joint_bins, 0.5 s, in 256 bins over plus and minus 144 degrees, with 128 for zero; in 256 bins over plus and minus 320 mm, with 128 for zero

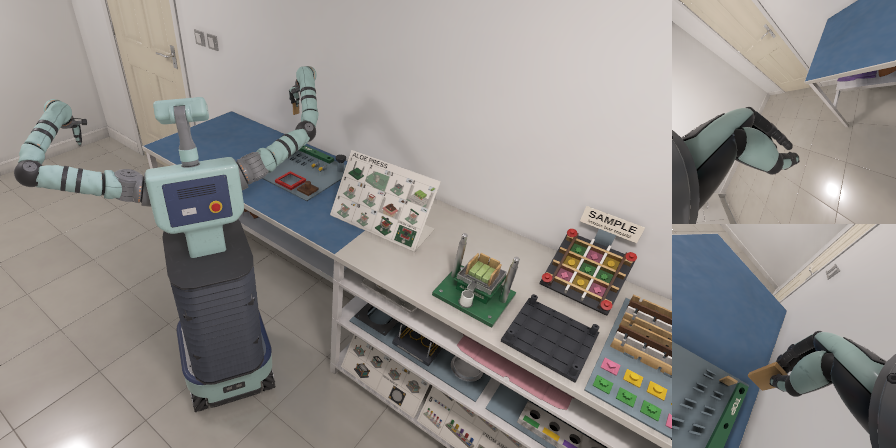R joints 77 86 -20 58 121 -109 8, 563 -556 310, 4 -9 -99, 96 29 1, 3, tips 12 32 104, 20 47 105, 6 47 105. L joints 100 115 -58 112 131 -89 48, 454 398 314, 0 0 -100, -100 9 0, 1, tips 13 -29 104, 13 -49 105, 6 -37 62. Torso joints 160. Base. Camera -1522 62 1240, 74 -30 -61, -36 -93 3

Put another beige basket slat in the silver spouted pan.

136 127 126 123 127 122 130 0 128 128 128 128 128 128 128 128 128 128 128 128 128 128 128 128 3 128 128 128 128 128 128 128 128 128 128 128 128 128
